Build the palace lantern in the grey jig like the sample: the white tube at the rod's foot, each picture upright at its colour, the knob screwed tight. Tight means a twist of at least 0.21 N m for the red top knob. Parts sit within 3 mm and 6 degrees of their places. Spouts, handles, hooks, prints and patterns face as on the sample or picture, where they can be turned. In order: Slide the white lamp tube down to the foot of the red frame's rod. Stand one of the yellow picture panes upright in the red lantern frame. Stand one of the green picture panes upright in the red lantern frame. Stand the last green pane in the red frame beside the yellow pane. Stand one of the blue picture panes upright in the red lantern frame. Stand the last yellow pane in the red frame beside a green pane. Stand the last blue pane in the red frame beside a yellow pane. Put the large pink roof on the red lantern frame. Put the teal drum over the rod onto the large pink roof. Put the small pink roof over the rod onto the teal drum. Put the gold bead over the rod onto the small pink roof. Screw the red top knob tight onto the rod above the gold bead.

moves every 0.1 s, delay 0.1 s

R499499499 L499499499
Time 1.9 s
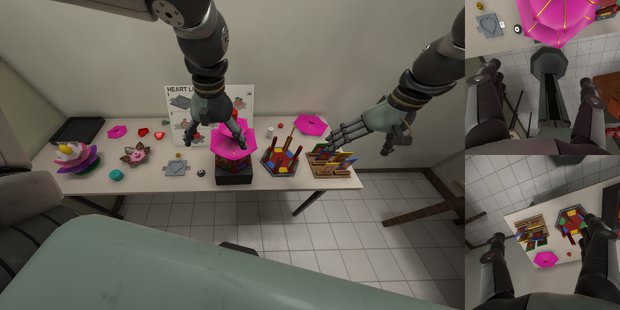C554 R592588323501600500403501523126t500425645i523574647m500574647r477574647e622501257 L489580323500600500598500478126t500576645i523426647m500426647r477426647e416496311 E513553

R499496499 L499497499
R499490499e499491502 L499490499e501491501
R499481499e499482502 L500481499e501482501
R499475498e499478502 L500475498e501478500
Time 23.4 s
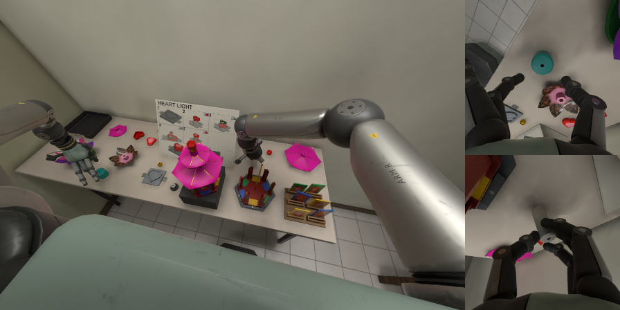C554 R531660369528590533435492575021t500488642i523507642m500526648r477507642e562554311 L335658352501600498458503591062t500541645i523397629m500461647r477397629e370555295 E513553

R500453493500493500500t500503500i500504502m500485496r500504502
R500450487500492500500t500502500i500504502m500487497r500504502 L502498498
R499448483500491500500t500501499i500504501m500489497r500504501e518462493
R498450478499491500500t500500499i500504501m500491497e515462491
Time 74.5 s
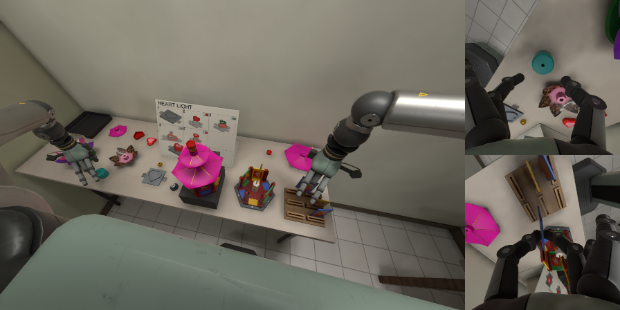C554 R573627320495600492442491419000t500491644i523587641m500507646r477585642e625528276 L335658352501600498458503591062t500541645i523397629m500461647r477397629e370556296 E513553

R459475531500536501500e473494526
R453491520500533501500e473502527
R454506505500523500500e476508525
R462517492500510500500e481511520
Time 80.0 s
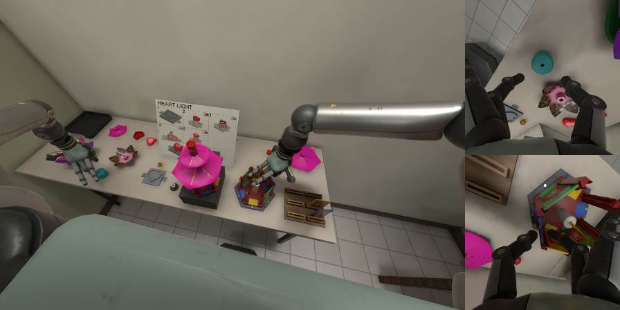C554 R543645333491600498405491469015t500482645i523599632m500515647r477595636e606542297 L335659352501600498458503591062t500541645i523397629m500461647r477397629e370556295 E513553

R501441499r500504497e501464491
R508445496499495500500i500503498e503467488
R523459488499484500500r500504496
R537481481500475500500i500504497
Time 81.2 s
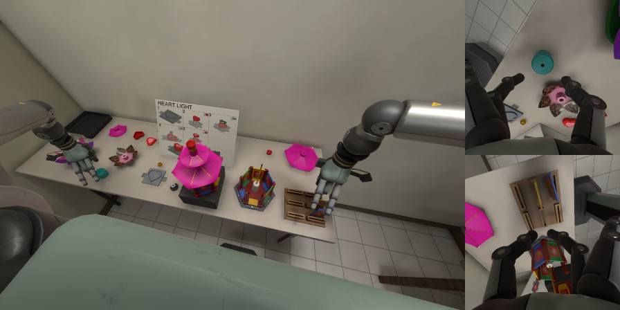C554 R583635312497600491468490406015t500482645i523601631m500515647r477601630e630531270 L335659352501600498458503591062t500541645i523397629m500461647r477397629e370556296 E513553

R516513491
R508508495r500502498
hold
R501501499r500503497
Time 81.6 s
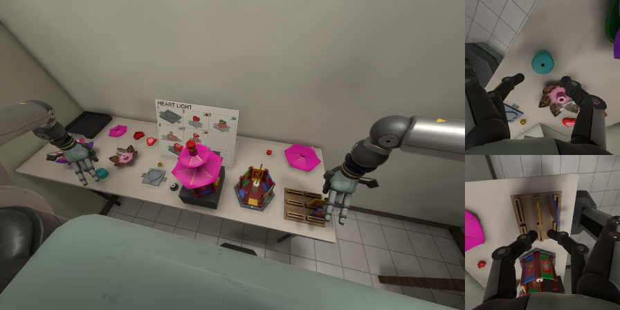C554 R591641309498599490480490403015t500482645i523601631m500515647r477600631e633534266 L334658352501600498458503591062t500541645i523397629m500461647r477397629e370556296 E513553

hold
hold
hold
R503508498501499500500e501508501
R505516498e503517500
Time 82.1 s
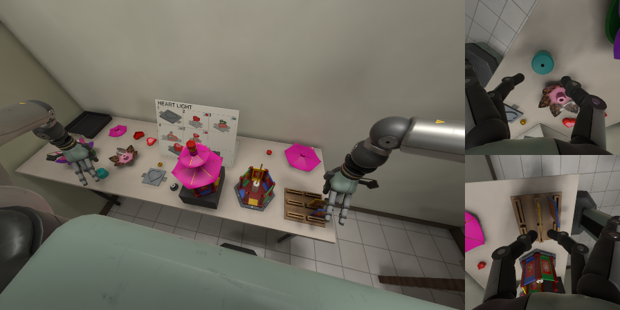C554 R591642309498599490479490403015t500482645i523601631m500515647r477600631e634535266 L335659352501600498458503591062t500541645i523397629m500461647r477397629e370556296 E513553

R506520498e502516502
R504519498500499500500e500512504
R502516499
R501514499t500502500i500502498m500498500r500502498e500512503
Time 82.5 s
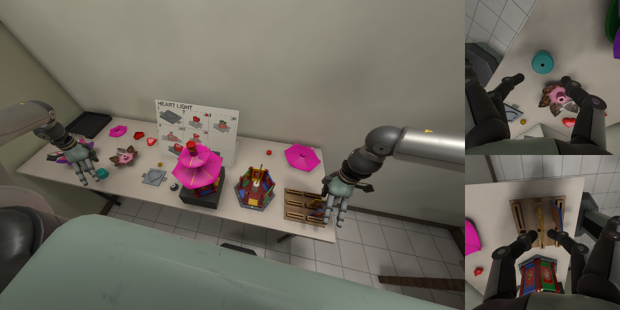C554 R593650308498600491481490402015t500482645i523601631m500515647r477600631e634541266 L335659352501600498458503591062t500541645i523397629m500461647r477397629e370556296 E513553

R500508499t500505500m500494500
R500504498
Rt500505500m500494500
Rt500505500m500494500
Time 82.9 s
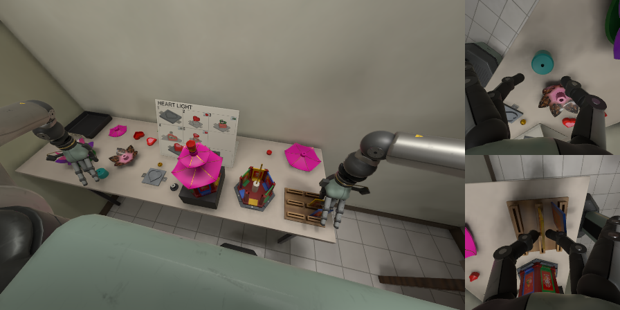C554 R593654308498600490481490402008t500486645i523600631m500511647r477600632e634544267 L335659352501600498458503591062t500541645i523397629m500461647r477397629e370556296 E513553

R501499499t500505500m500494500
Rt500505500
Rt500503498i500502498m500493496
Rt500509495i500499500m500485491r500500499
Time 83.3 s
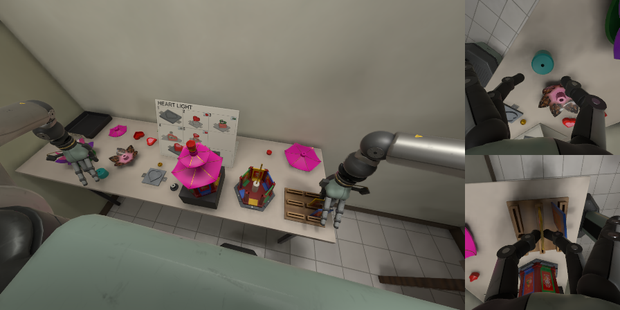C554 R593654308498600490481490402001t500489646i523600631m500508648r477600632e635544267 L335659352501600498458503591062t500541645i523397629m500461647r477397629e370556296 E513553

Rt500514492i500496503m500477486r500497503
Rt500515492i500494505m500477487r500494505
R501498499i500495504r500494504
R501489499t500514493i500497502r500494504
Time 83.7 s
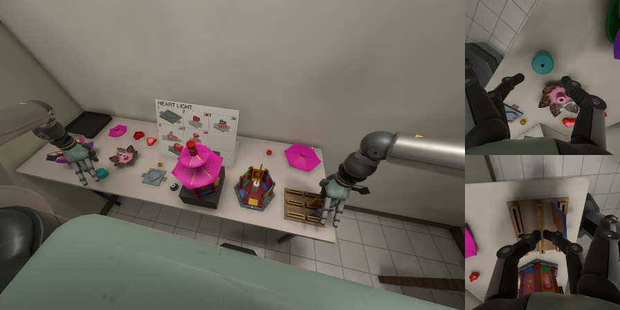C554 R593654308498600490481490402000t500490644i523594637m500506646r477596635e634544267 L335659352501600498458503591062t500541645i523397629m500461647r477397629e370556296 E513553

R500477499i500497502
R500463499500497500500r500493504
R500453499500492500500i500497502r500493504
R498449498500478500500
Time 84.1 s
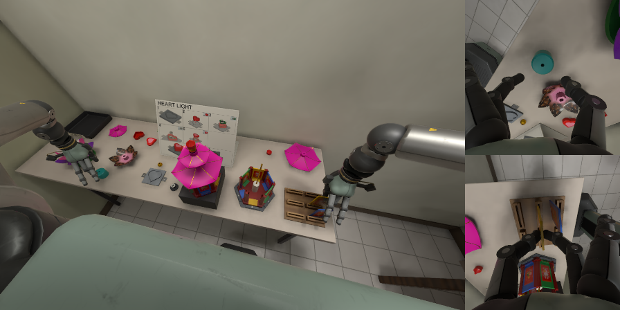C554 R593644308498600491483491402000t500490644i523590639m500506646r477590639e635540264 L335659352501600498458503591062t500541645i523397629m500461647r477397629e370556296 E513553

R496447498500463500500r500494503e494466497
R492449498500457500500e488458500
R488450497500456500500r500495502e484454499
R482452495500456499500e481455499
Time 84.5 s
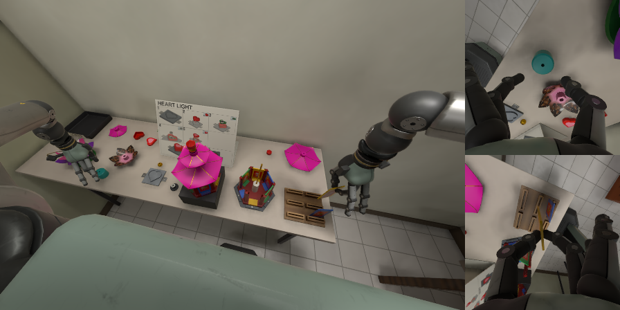C554 R591622308503600492530491405000t500490644i523588641m500506646r477582643e633526262 L334659352501600498458503591062t500541645i523397629m500461647r477397629e370556296 E513553

R475455493500456500500i500499500r500497501e480462500
R465463491500456500500e477466504
R459473490500456500500e472464507
R453483490499455500500i500496502e469469513
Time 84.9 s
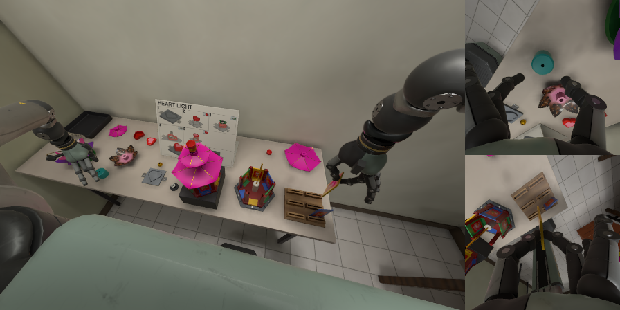C554 R580603306508600496582491444000t500490644i523586641m500506646r477578645e625508261 L335658352501600498458503591062t500541645i523397629m500461647r477397629e370556296 E513553

R450493490499457501500i500495503e470480519
R450502490500457501500e472490525
R450507490500456501500e471496530
R452512491500457501500e467499531
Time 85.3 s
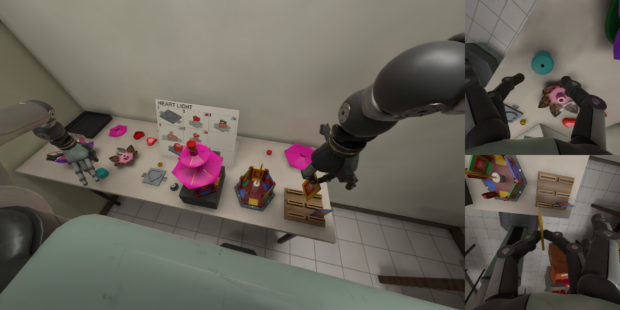C554 R558599302510599501599490509000t500490644i523583643m500506646r477578645e611498269 L335659352501600498458503591062t500541645i523397629m500461647r477397629e370556296 E513553

R451515492500457501500e463500531
R453518494500457501500e461503531
R454522497500456501500e460507531
R458525504500457501500e461512530
